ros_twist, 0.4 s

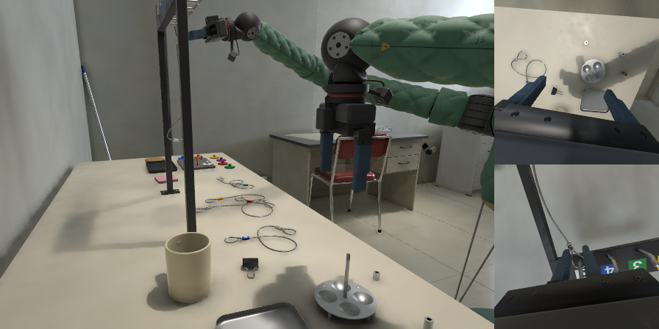R 1104 -338 513, 97 16 -20, -16 99 0, 23. L 849 202 211, 0 0 -100, 0 100 0, 110. Camera 1112 688 351, -19 -96 -23, -98 19 0

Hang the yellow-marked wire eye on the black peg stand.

right_twist: {linear: {x: -0.029, y: -0.004, z: -0.010}, angular: {x: 0.00, y: 0.00, z: 0.00}}
right_gripper: {position: 0.033}
left_twist: {linear: {x: 0.001, y: 0.000, z: -0.001}, angular: {x: 0.00, y: 0.00, z: 0.00}}
left_gripper: {position: 0.110}
